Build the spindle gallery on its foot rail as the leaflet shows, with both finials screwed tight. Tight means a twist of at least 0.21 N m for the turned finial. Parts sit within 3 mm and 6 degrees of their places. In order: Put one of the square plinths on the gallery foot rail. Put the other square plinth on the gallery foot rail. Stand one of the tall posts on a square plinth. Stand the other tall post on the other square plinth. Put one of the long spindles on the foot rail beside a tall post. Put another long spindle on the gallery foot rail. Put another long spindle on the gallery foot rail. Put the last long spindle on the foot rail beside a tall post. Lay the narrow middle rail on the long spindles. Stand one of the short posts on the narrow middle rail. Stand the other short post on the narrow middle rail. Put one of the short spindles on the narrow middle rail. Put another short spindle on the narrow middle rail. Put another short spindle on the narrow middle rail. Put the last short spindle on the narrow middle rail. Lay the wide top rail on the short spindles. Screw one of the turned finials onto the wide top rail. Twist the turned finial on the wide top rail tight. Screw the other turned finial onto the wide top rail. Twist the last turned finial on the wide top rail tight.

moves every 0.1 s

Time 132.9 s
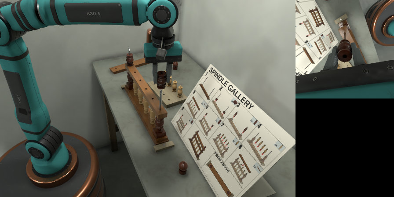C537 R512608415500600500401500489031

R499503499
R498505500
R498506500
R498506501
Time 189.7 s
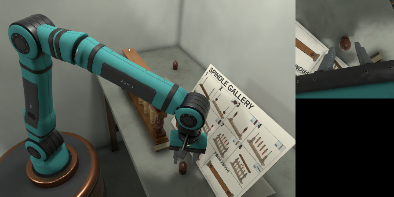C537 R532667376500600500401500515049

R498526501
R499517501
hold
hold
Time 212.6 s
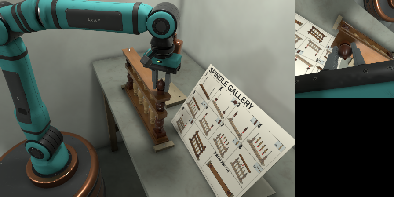C537 R512616415500600500413500549031

R499499500500572500500
R499499500500572500500
R499499500500572500500
R500499500500572500500
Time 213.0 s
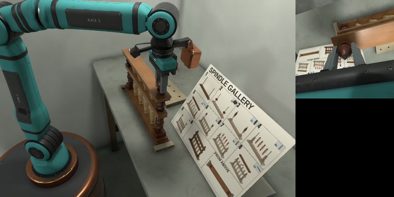C537 R512616415500600500476500597031

R500499500500572500500
R500499500500572500500
R500499500500572500500
R500499500500572500500
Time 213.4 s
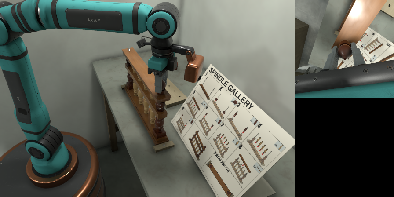C537 R512616415500600500554500584031

R500499499500572500500
R500499499499572500500
R499499499499571500500
R499499499499571500500
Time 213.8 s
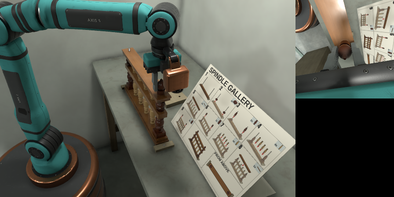C537 R512616415500600500598500519031

R499499499500572500500
R499499499500570500500
R499499499500559500500
R499499499500544500500
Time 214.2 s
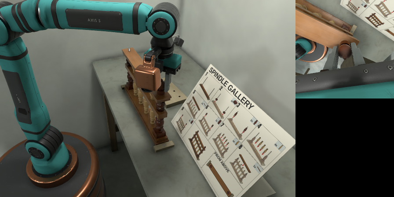C537 R512616415501600500584500445031

R499499499500533500500
R499499499500527500500
R498499499500525500500
R498499499500524500500
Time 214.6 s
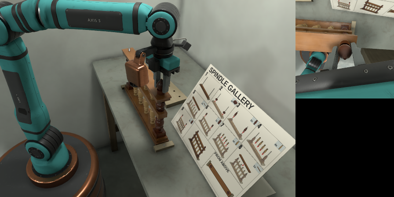C537 R512616415501600500560500420031

R498499499500531501500
R498499499500545501500
R498499500500551500500
R498499500500540500500
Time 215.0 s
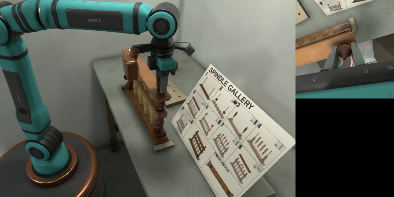C537 R512616415500600500528500404031

hold
hold
hold
hold
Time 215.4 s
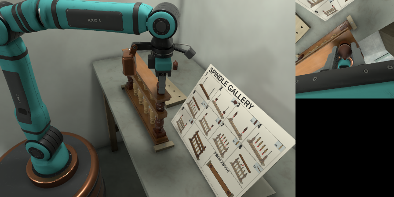C537 R512616415500600500501500400031

R499499500
hold
hold
hold
hold
R499499500500500500500
hold
hold
hold
R499499500500500500514
R499499500500500500511
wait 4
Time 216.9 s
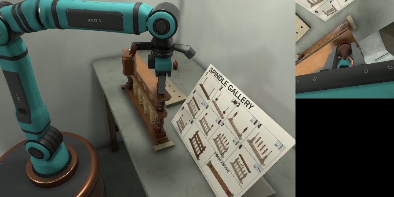C537 R512616415500600500501500400041

hold
hold
R498498501500492500500
R498498501500472500500
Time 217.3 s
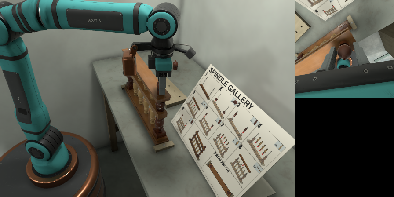C537 R512616415500600500505500400042

R498498501500452500500
R499499500500438500500
R499499500500432500500
R499499500500429500500
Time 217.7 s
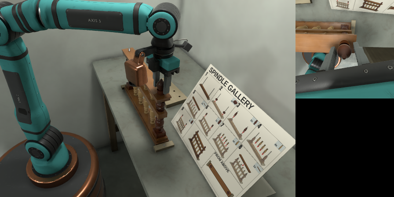C537 R512616415500600500566500425042

R498499501500428500500
R498498501500428500500
R499498501500428499500
R499498501500428499500
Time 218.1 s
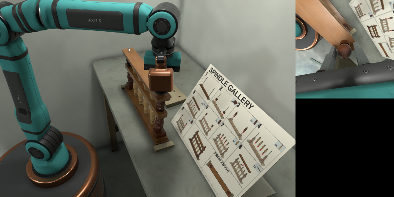C537 R512616415500600500599500487042

R499499501500428499500
R499499501500428500500
R499499500500428500500
R499499500500428500500
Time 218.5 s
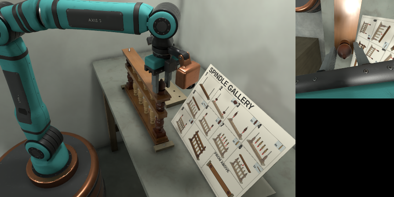C537 R512616415500600500571500571042

R498499500500428499500
R498499501500428499500
R498499501500429500500
R499499501500429500500
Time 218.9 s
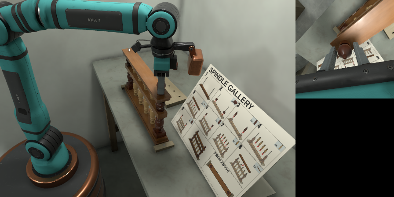C537 R512616415500600499498501600042

R499499500501428500500
R499498500501428500500
R499498500500428500500
R499499501500428500500
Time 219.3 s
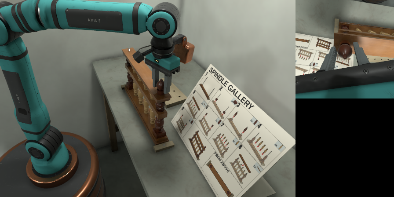C537 R512616415500600500426500567042

R499499501500428500500
R499499500500428500500
R499499500500428500500
R499499500500428500500
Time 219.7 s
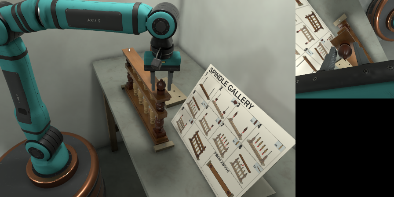C537 R512616415501600500400501493042

R499499501500429501500
R499499501500429501500
R499499501500429500500
R499498500500442500500
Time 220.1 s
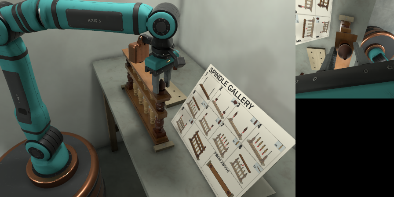C537 R512616415500600500436500423042

R499498500500464500500
hold
R499499501
hold
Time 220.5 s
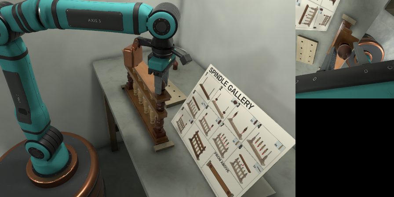C537 R512616415500600500454500411042

hold
R498499501500500500460
R499499500500500500460
R499499500500500500460
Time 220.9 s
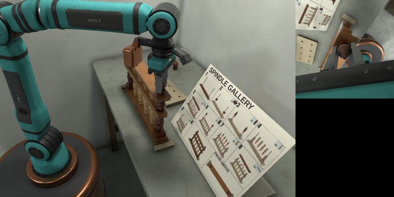C537 R512616415500600500454500411031

hold
R499499500500505500500
R499499500500524500500
R499499500500546500500
R499499500499562500500
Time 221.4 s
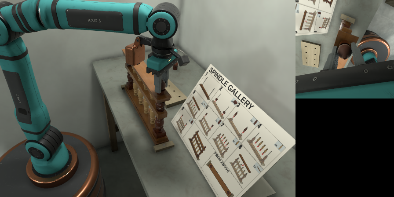C537 R512616415500600500436500423031

R499499500499569500500
R499499500499571500500
R499499500500572500500
R499499500500572500500
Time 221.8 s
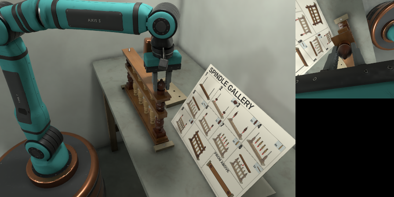C537 R512616415500600500400500491031

R499499500500572500500
R499499500500572500500
R499499500500572500500
R499499500500572500500
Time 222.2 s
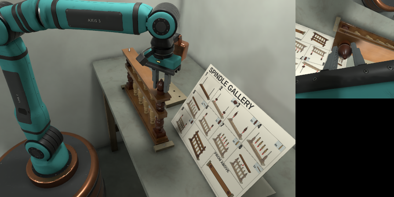C537 R512616415500600500418500558031

R499499500500572500500
R499499500500572500500
R499499500500571500500
R499499500500571500500
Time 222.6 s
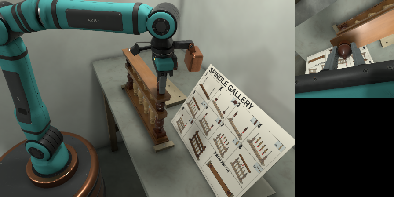C537 R512616415500600500496500600031

R499499500500572500500
R499499500500572500500
R499499500500572500500
R499499500500572500500
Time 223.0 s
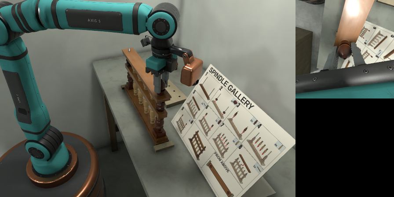C537 R512616415500600500569500572031

R499499500500572500500
R499499500500572500500
R499499500500572500500
R499499500500572500500
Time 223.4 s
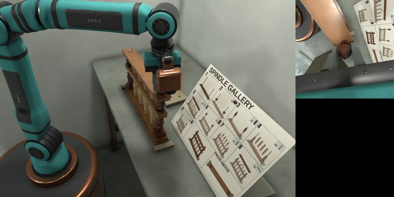C537 R512616415500600500600500499031

R499499500500572500500
R499499500500572500500
R499499500500572501500
R499499500500572501500
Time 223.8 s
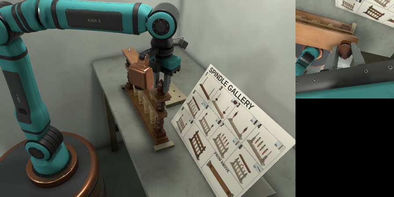C537 R512616415501600500568500427031

R499499500500572500500
R499499500500560500500
R499499500500538500500
hold
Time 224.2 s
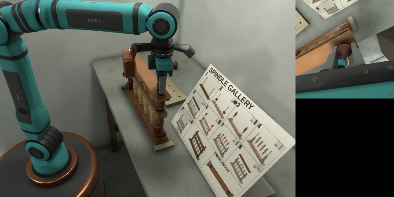C537 R512616415500600500511500401031

hold
hold
hold
R499499500500500500514
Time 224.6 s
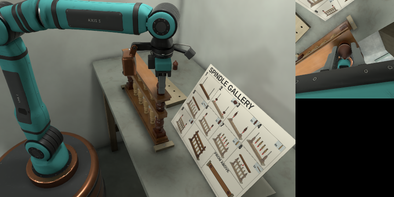C537 R512616415500600500501500400031

R499499500500500500511
hold
hold
R498498501500496500500
